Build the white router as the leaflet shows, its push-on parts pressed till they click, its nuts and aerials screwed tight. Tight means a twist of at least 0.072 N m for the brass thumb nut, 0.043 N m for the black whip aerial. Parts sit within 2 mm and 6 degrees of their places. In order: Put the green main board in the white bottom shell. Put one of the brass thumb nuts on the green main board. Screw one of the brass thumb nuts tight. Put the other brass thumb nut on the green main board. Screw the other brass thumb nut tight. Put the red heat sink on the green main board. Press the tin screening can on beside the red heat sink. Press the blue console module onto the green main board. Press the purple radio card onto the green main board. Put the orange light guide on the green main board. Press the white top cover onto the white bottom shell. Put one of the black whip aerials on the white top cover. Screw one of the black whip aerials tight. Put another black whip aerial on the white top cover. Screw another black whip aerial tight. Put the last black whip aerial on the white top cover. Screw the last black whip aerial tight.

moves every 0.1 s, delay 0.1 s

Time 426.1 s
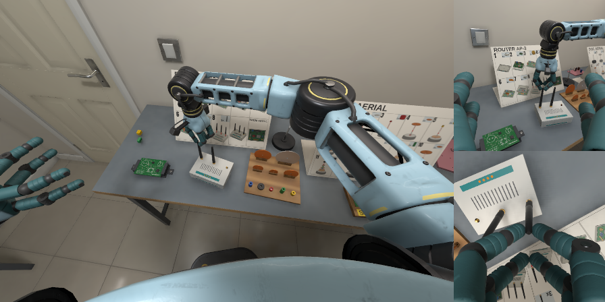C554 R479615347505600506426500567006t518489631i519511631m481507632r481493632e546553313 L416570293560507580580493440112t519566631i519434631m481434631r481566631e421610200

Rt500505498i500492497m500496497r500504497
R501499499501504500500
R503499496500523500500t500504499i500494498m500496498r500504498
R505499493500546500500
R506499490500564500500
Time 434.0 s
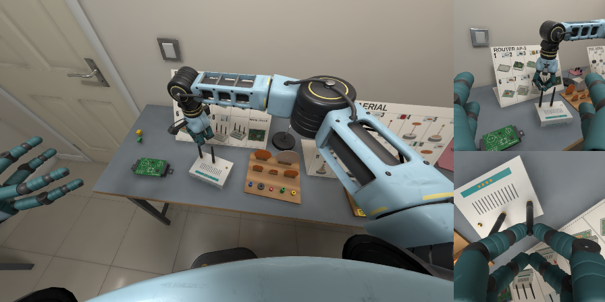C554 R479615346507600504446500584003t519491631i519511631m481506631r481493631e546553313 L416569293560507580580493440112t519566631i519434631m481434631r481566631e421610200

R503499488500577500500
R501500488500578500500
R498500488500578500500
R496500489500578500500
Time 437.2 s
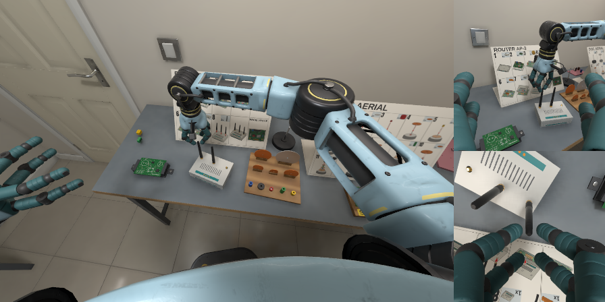C554 R475615348499600508401500489014t519486631i519515632m481514631r481486631e546554313 L416569293560507580580493440112t519566631i519434631m481434631r481566631e421610200

R495499497500454500500
R492499495500434500500
R492500493500426500500
R493500491501423500500
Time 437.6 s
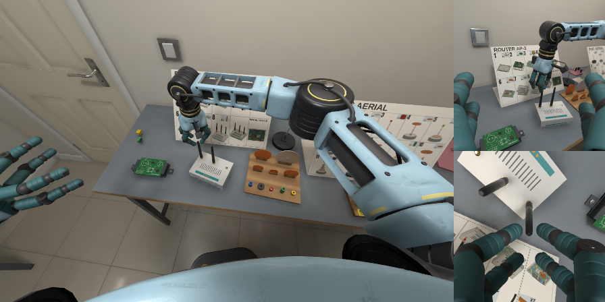C554 R473615347496600506416500446014t519486631i519515632m481514631r481486631e545554313 L416569293560507580580493440112t519566631i519434631m481434631r481566631e421610200

R495499489501422501500
R497499488500422501500
R500499488500422500500
R502499488500422500500
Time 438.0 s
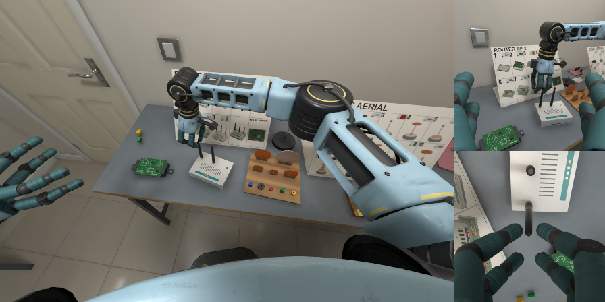C554 R471615344492600501483500402014t519486631i519515632m481514631r481486631e546555313 L416569293560507580580493440112t519566631i519434631m481434631r481566631e421610200

R504499488500421500500
R506499488500421500500
R508500490500421500500
R511500492500422500500
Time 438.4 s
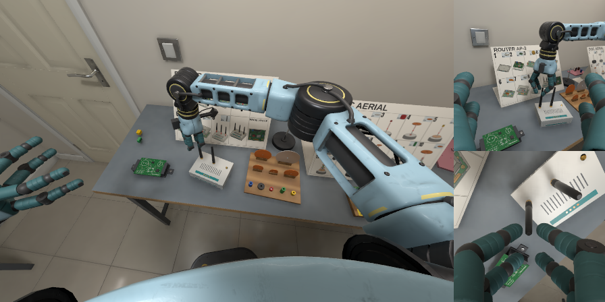C554 R472615340494600495562500421014t519486631i519515632m481514631r481486631e545555313 L416569293560507580580493440112t519566631i519434631m481434631r481566631e421610200

R512500494500422500500
R513499496499422500500
R513499498499421500500
R512499501499421500500
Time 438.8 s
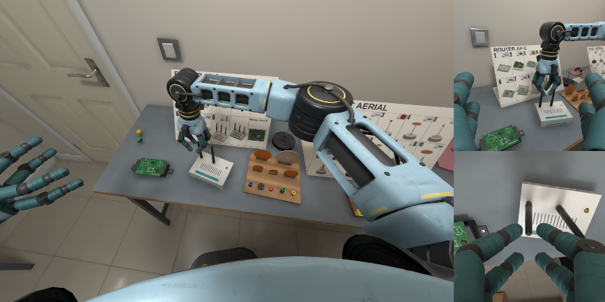C554 R475615339500600492600500493014t519486631i519515632m481514631r481486631e546555313 L416569293560507580580493440112t519566631i519434631m481434631r481566631e421610200

R512500503500421500500
R510499506500422500500
R509499507500422500500
R507499509500422500500
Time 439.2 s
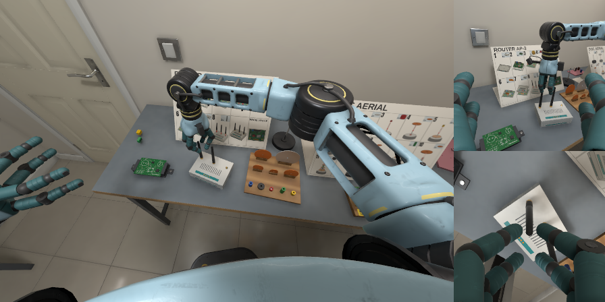C554 R479615340506600494572500570014t519486631i519515632m481514631r481486631e546554313 L416569293560507580580493440112t519566631i519434631m481434631r481566631e421610200

R506499510500422500500
R503500510500421500500
R501500511500421500500
R498500510500421500500
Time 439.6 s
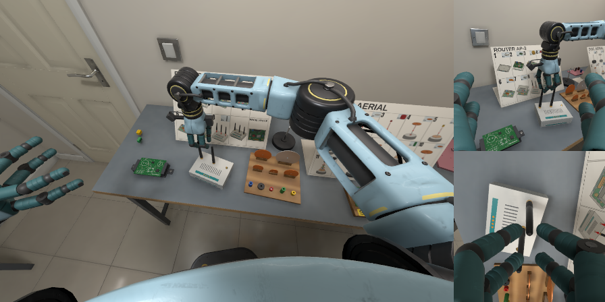C554 R480615343508600501496500600014t519486631i519515632m481514631r481486631e546553313 L416569293560507580580493440112t519566631i519434631m481434631r481566631e421610200

R496499509500426500500
R497499506500445500500
Rt500506500i500493500m500495500r500505500
R500499501500486500500
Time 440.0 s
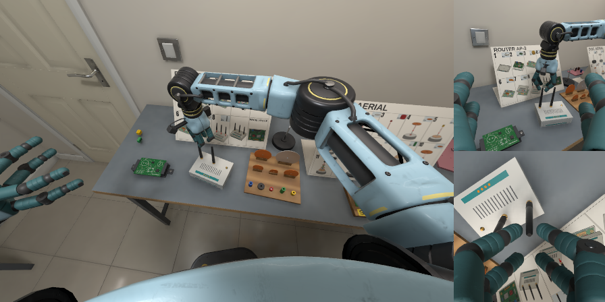C554 R479615346506600506431500572013t519486631i519515632m481514631r481486631e546553313 L416569293560507580580493440112t519566631i519434631m481434631r481566631e421610200

Rt500506500m500495500r500505500
Rt500502500i500496500m500495500r500505500
Rt500501499i500498499m500495500r500505500
Rt500503498i500495498m500498499r500502499
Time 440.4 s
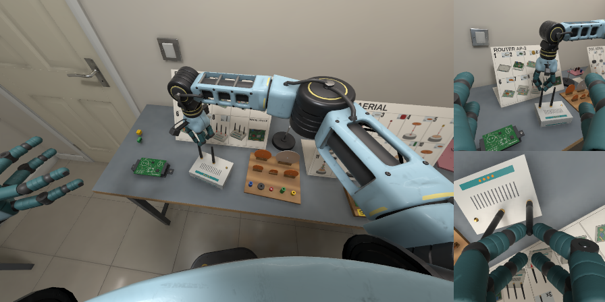C554 R478615347505600506425500567004t519490632i519511633m481508631r481492631e546553313 L416569293560507580580493440112t519566631i519434631m481434631r481566631e421610200

Rt500506498i500492497m500496498r500504498
Ri500492497
R502499498500504500500
R504499496500524500500
R505500493500547500500
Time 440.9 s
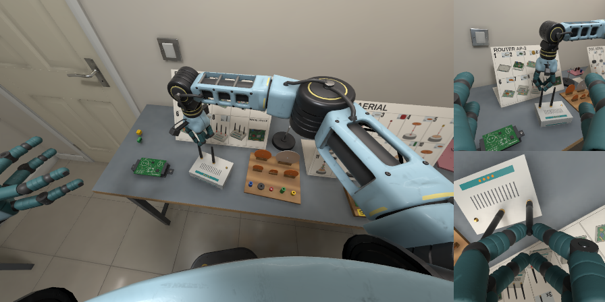C554 R479615347506600506427500568003t518491632i519510632m481507631r481493631e546553313 L416569293560507580580493440112t519566631i519434631m481434631r481566631e421610200

R506500490500566500500
R505500488500576500500
R503499487500580500500
R500500487500581500500
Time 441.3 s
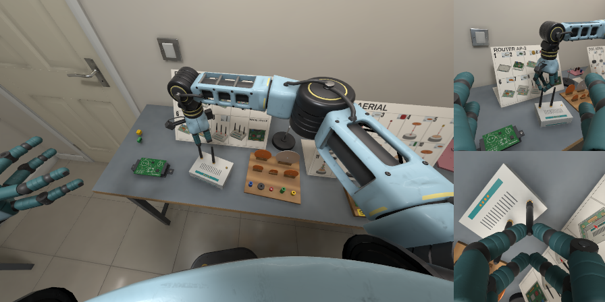C554 R480615344508600501485500599003t518491632i519510632m481507631r481493631e546553313 L416569293560507580580493440112t519566631i519434631m481434631r481566631e421610200

R498500488500581500500
R496500489500581500500
R494499490500581500500
R492499492500581500500
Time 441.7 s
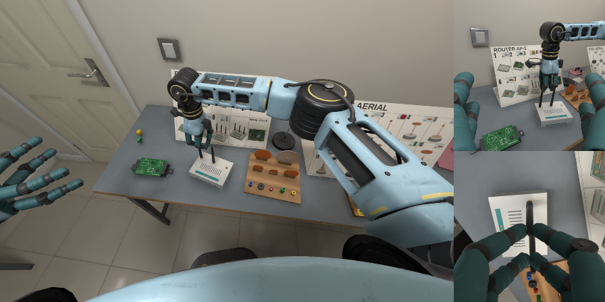C554 R479615340506600495565500576003t518491632i519510632m481507631r481493631e546555313 L416569293560507580580493440112t519566631i519434631m481434631r481566631e421610200

R490499494500581500500
R490500496500581500500
R489500499500581500500
R490500502500581500500
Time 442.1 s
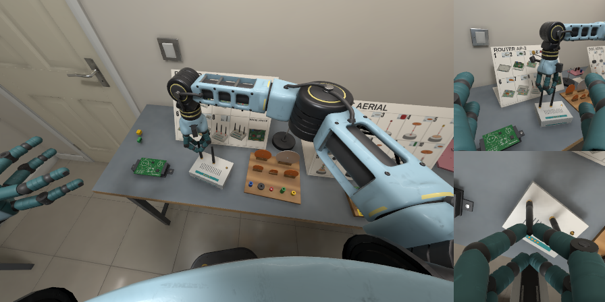C554 R475615339500600492600500500003t518491632i519510632m481507631r481493631e546555313 L416569293560507580580493440112t519566631i519434631m481434631r481566631e421610200

R491499504500581500500
R492499506500581500500
R494499508500581500500
R496499509500582500500
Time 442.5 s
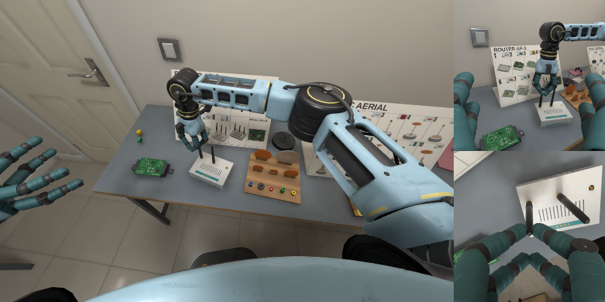C554 R472615340494600495565500424003t518491632i519510632m481507631r481493631e546555313 L416569293560507580580493440112t519566631i519434631m481434631r481566631e421610200

R499499510500582500500
R500499510500577501500t500504499i500494498m500498499r500502499
R501500507500557501500t500501500i500498500m500499500r500501500
R502500504t500499500i500502500m500501500r500499500
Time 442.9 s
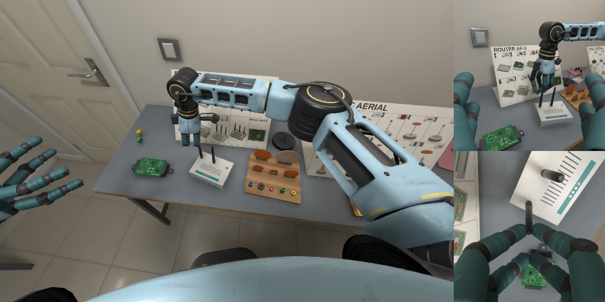C554 R471615344492600501485500401003t518490632i519509632m481507631r481493631e546555313 L416569293560507580580493440112t519566631i519434631m481434631r481566631e421610200

R502500501500515500500t500497500i500504500m500503500r500497500
Rt501495500i500506500m500505500r500495500
Rt501495499i500505499m500506500r500494500
Rt501497499i500503499m500505500
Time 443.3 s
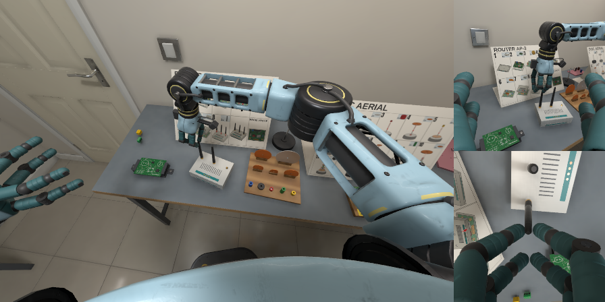C554 R471615345493600502466500406011t518486632i519514632m481510631r481490631e545555313 L416569293560507580580493440112t519566631i519434631m481434631r481566631e421610200

Rt500499499i500501499
Rt500501499r500498500
Ri500499500
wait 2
R503500501500509499500t500496500i500503500m500504500r500496500
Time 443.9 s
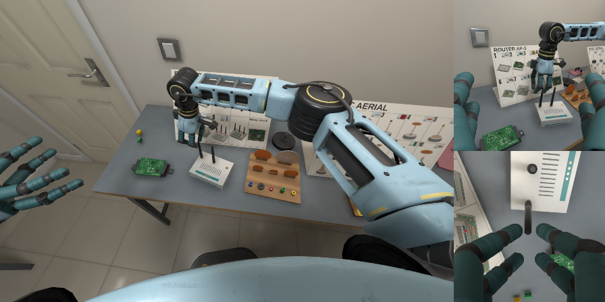C554 R471615345493600502466500406013t519486631i519515631m481514631r481486631e545555313 L416569293560507580580493440112t519566631i519434631m481434631r481566631e421610200

R504501503499517498500
R504503504499525497500
R503506504498526496500t500499500
R502511502499520497500
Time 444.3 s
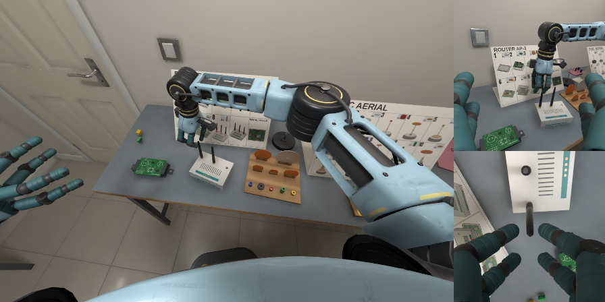C554 R472616346496600502447500415020t519482631i519517631m481518631r481482631e543555312 L416569293560507580580493440112t519566631i519434631m481434631r481566631e421610200

R502518501499512498500
R502526499
R502531499
R502533499
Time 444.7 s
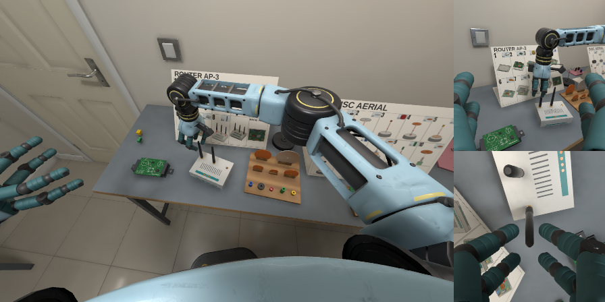C554 R472623346498600501438500421020t519482631i519518631m481518631r481482631e541558311 L416569293560507580580493440112t519566631i519434631m481434631r481566631e421610200

R501533499
R501528499
R501523499
R501514499
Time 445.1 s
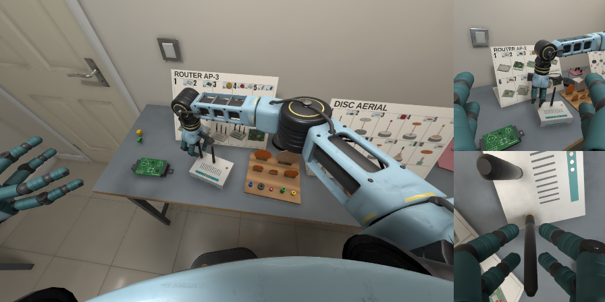C554 R472632346498600501438500421020t519482631i519518631m481518631r481482631e540563310 L416569293560507580580493440112t519566631i519434631m481434631r481566631e421610200

hold
hold
hold
hold
R502501499t500504500i500496500m500496500r500504500
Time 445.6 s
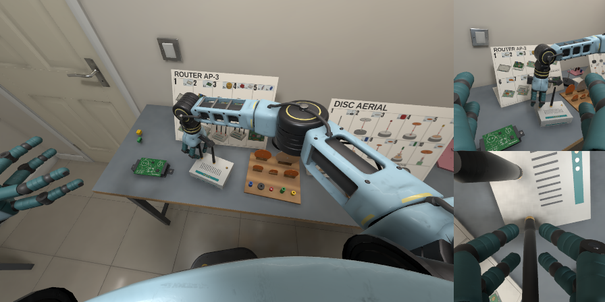C554 R472634346498600502439500421020t519482631i519518631m481518631r481482631e540564310 L416569293560507580580493440112t519566631i519434631m481434631r481566631e421610200

R502503499t500503499i500494498m500495499r500505499
R502505499t500504500i500495500m500496500r500504500
R501505499t500504500i500495500m500496500r500504500
Rt500503501i500501501m500497501r500504501
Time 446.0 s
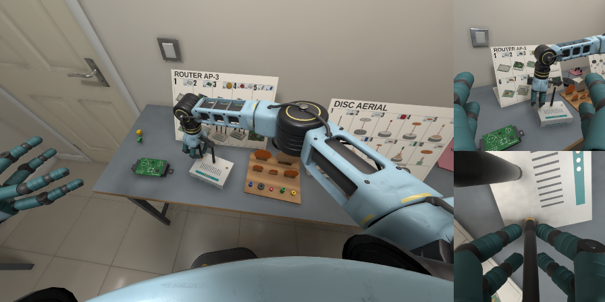C554 R472635347498600502438500421011t519486631i519513631m481513631r481486631e540564310 L416569293560507580580493440112t519566631i519434631m481434631r481566631e421610200

Rt500504500m500496500r500504500
Rt500504500i500502500m500496500r500505500
Rt500499500m500495500r500505500
Rt500499500m500496500r500505500
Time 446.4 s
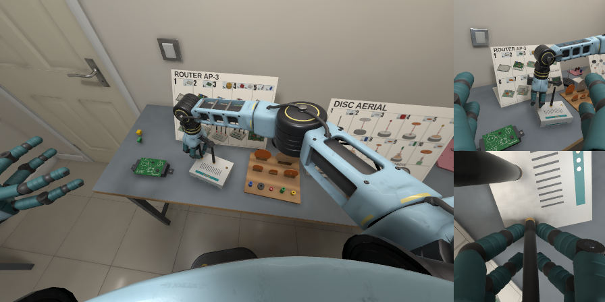C554 R472635347498600502439500421010t519489631i519515631m481509631r481491631e539564310 L416569294560507580580493440112t519566631i519434631m481434631r481566631e421610200

Rm500496500r500505500
Rt500505498i500493497m500495497r500505497
Rt500511496i500484494m500486493r500513493
Rt500516492i500476488m500479487r500521487
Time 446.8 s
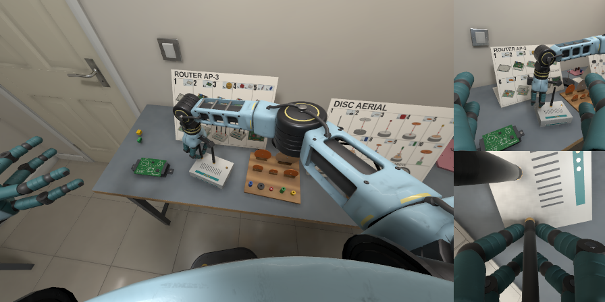C554 R472635347498600502439500421007t519489631i519512630m481506630r481494630e539564310 L416569294560507580580493440112t519566631i519434631m481434631r481566631e421610200

R502503499500502501500t500516492m500479487r500521487
R502503500500510501500t500515493
R504503502500520500500m500480488
R504503502500528500500r500520488
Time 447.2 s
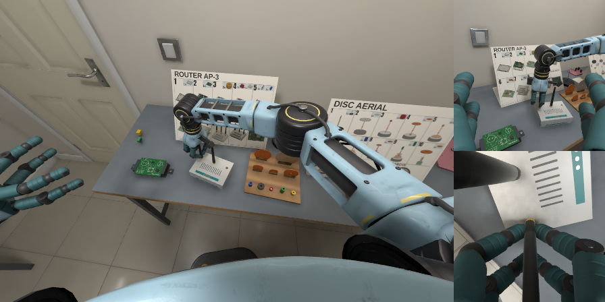C554 R472635347498600502433500426005t519490630i519512630m481505630r481495630e539564310 L416569294560507580580493440112t519566631i519434631m481434631r481566631e421610200

R505503503501532500500
R506502502501534500500
R506502502501534500500
R506503502500534501500
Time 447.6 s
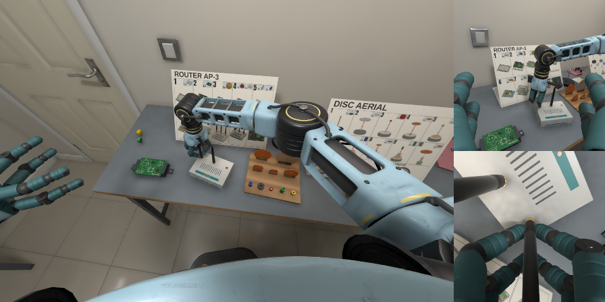C554 R474635348499600502412500453005t518490630i519512630m481505630r481495630e540564310 L416569294560507580580493440112t519566631i519434631m481434631r481566631e421610200

R506503501500534501500
R506503501500534501500
R506502501501533500500
R505502500501525500500e501498501
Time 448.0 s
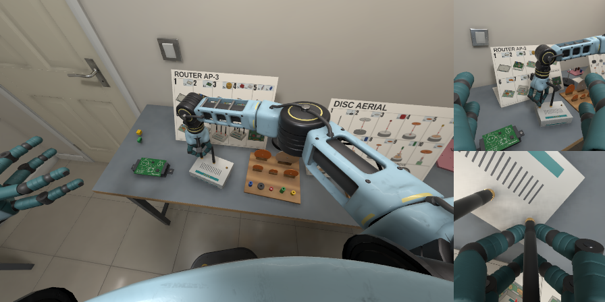C554 R475635348500600502401500487005t518490630i519512630m481505630r481495630e541565311 L416569294560507580580493440112t519566631i519434631m481434631r481566631e421610200

hold
hold
hold
hold
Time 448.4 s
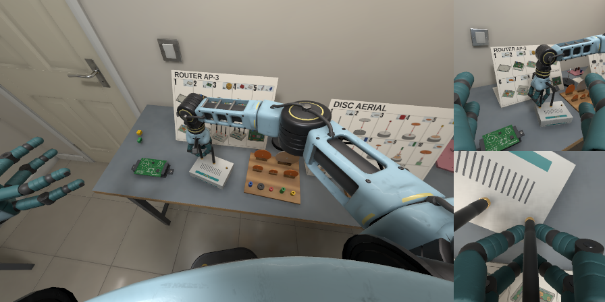C554 R476636348500600503400500499005t517490630i519512630m481505630r481495630e541564311 L416570294560507580580493440112t519566631i519434631m481434631r481566631e421610200

hold
Rt501511495i499483492m500485492r500516492
Rt500504499i500494498m500495498r500505498
Rt500499500i500501500m500501500r500499500
Rt500497500i500503500m500503500r500497500
Rt500495500i500505500m500505500r500495500
Rt501490500i500510500m500511500r500488500
Rt501492500i500507500
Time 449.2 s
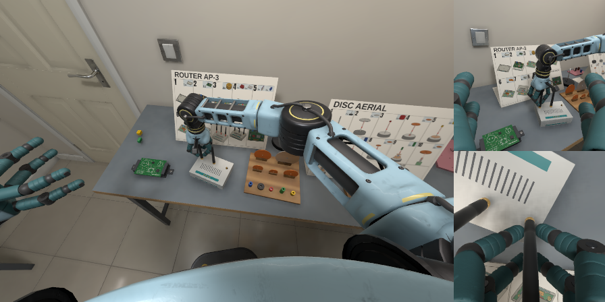C554 R476636348500600503400500500013t517486631i519515631m481509630r481491630e541564311 L416570294560507580580493440112t519566631i519434631m481434631r481566631e421610200

Rt501496500i500503500m500509500
Rm500505500r500495500
Rm500503501
hold
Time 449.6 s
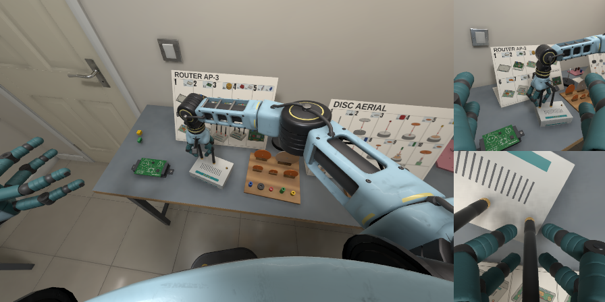C554 R476636348500600503400500500024t518480631i519520631m481519630r481481631e541564311 L416570294560507580580493440112t519566631i519434631m481434631r481566631e421610200

R501499500
R501494500
R501481500
R502465499
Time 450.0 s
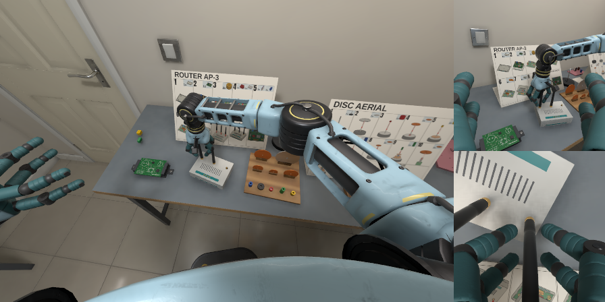C554 R476634348500600503400500500024t518480631i519520631m481520631r481480631e542563311 L416570293560507580580493440112t519566631i519434631m481434631r481566631e421610200

R502444499
R504429498
R518424500505496502500
R535428501511492504500t500504501i500496501m500496500r500504501
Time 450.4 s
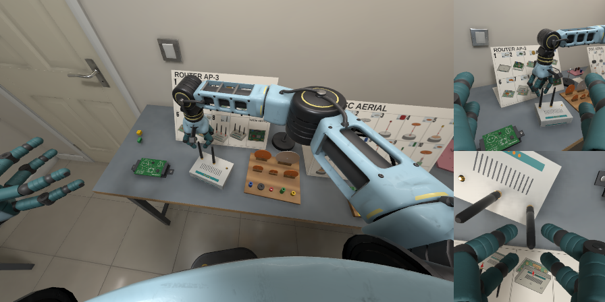C554 R477616348499600504400499499024t518480631i519520631m481520631r481480631e546554313 L416570293560507580580493440112t519566631i519434631m481434631r481566631e422610200

R557440502520487507500t500503499i500495499m500493498r500505499
R572450502526484510500t500503500i500497500m500496500r500503500
R582458501528486511500t500504499i500493498m500493498r500507498
R585462500527490510500t500509497i500486495m500487495r500513495
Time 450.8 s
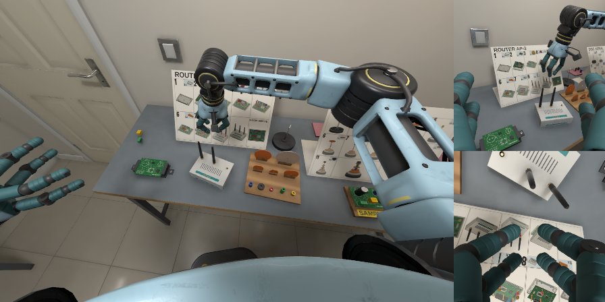C554 R495599350488595528402492484015t518484630i519516630m481515631r481484630e575546312 L416570293560507580580493440112t519566631i519434631m481434631r481566631e421610200

R585464500523492504500t500501500i500497499m500497499r500503499
R584465501518491496500t500497502i500504502m500504502r500496502
R583466502515490489500t500495502m500508503e562491454
R583466504513490484500e553490453
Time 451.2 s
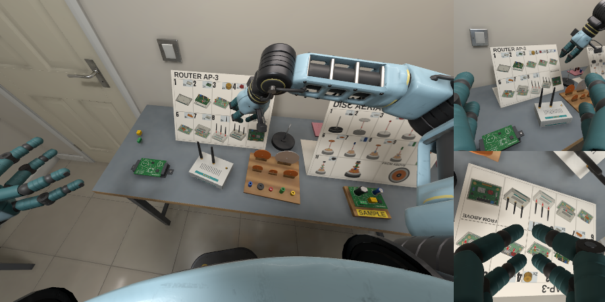C554 R521587351483587547404496473012t518485631i519513630m481513630r481486630e601544299 L416570293560507580580493440112t519566631i519434631m481434631r481566631e421610200

R584466504511491480500
R584466504509492477500
R582466504508493476500
R579467504507494478500
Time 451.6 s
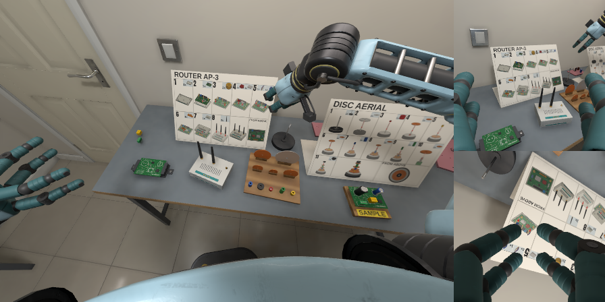C554 R546577353496583556409520464015t518484631i519516631m481516631r481484631e614542285 L416570294560507580580493440112t519566631i519434631m481434631r481566631e421610200

R571470503507496482500
R562475502506497487500
R547481501505498491500
R534486501
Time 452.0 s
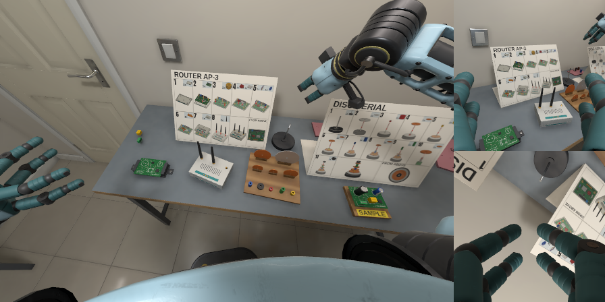C554 R566569354506579561415536462015t518484631i519516631m481516631r481484631e620544274 L416570294560507580580493440112t519566631i519434631m481434631r481566631e421610200

R520492500502499497500
R510495500
hold
hold
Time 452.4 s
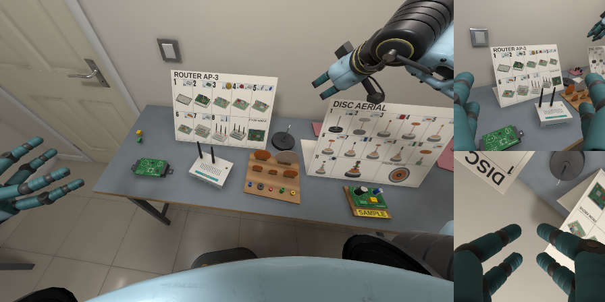C554 R572567355508578562416539462015t518484631i519516631m481516631r481484631e622545271 L416570294560507580580493440112t519566631i519434631m481434631r481566631e421610200

hold
hold
hold
R499500499
hold
R499500498
R499499498
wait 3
B500496500
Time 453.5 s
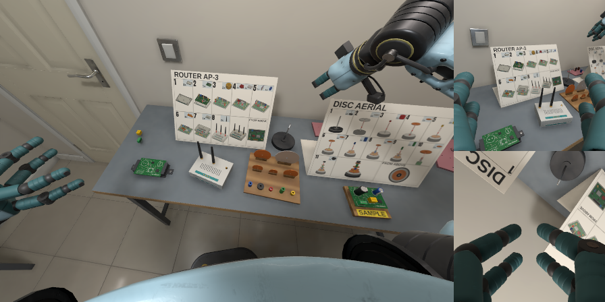C554 R571567354508578562416539462015t518484631i519516631m481516631r481484631e622545271 L416570294560507580580493440112t519566631i519434631m481434631r481566631e421610200

B500490500
B500482500
B500474500
B500466499
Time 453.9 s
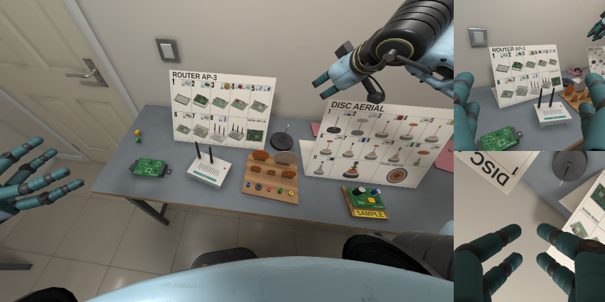C554 R572566354508578562416539462015t518484631i519516631m481516631r481484631e625545272 L416570294560507580580493440112t519566631i519434631m481434631r481566631e424610200

B500460499
B500454499
B501448500
B501443500
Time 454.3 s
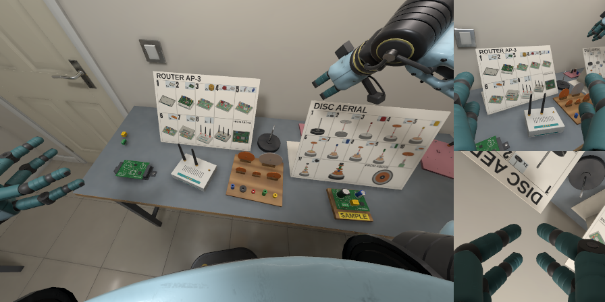C554 R571566354508578562416539462015t518484631i519516631m481516631r481484631e625545272 L416570294560507580580493440112t519566631i519434631m481434631r481566631e424610201

B500439499
B500435499
B500432499
B500431499
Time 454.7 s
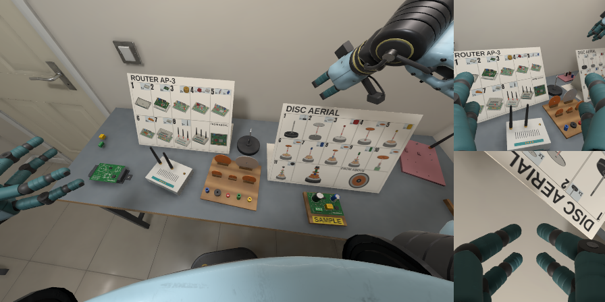C554 R571566354508578562416539462015t518484631i519516631m481516631r481484631e626545272 L416570294560507580580493440112t519566631i519434631m481434631r481566631e425610201

B500430499
B501430499
B501430499
B500432499
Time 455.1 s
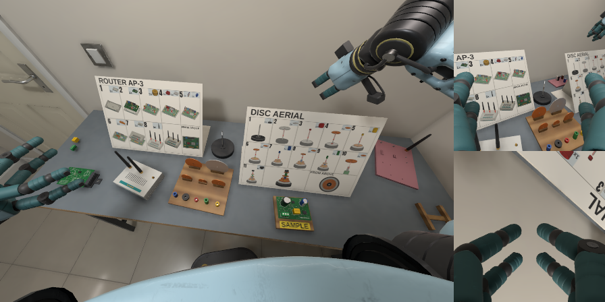C554 R571566354508578562416539462015t518484631i519516631m481516631r481484631e625545272 L416570294560507580580493440112t519566631i519434631m481434631r481566631e424610201

B500435499
B500438499
B500442500
B500448500
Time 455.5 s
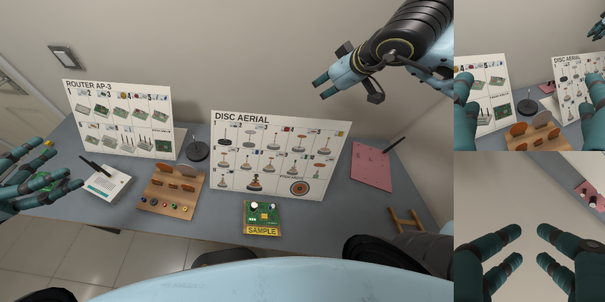C554 R571567354508578562416539462015t518484631i519516631m481516631r481484631e624545272 L416570294560507580580493440112t519566631i519434631m481434631r481566631e423610200

B501454499
B501459499
B500466500
B500473500
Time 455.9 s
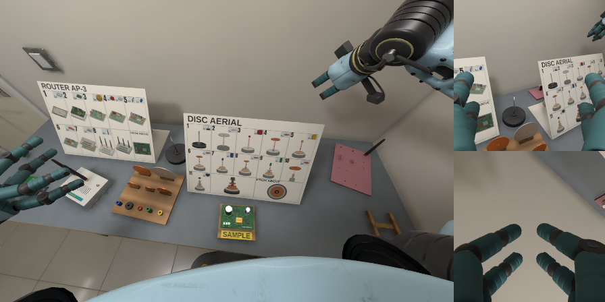C554 R571567354508578562416539462015t518484631i519516631m481516631r481484631e623545271 L416570294560507580580493440112t519566631i519434631m481434631r481566631e422610200

B500481500
B500488500
hold
hold
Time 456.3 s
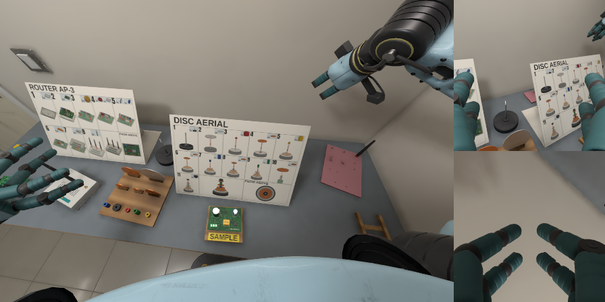C554 R571567354508578562416539462015t518484631i519516631m481516631r481484631e621545271 L415570294560507580580493440112t519566631i519434631m481434631r481566631e420610200

hold
hold
hold
R514507499498500500500
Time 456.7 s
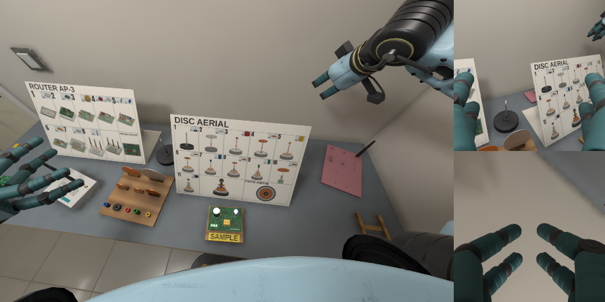C554 R571566354508578562416539462015t518484631i519516631m481516631r481484631e622545271 L416570294560507580580493440112t519566631i519434631m481434631r481566631e421610200

R527515499496500500500
R545526498493500499500
R558535498491501496500
R568541498490502493500
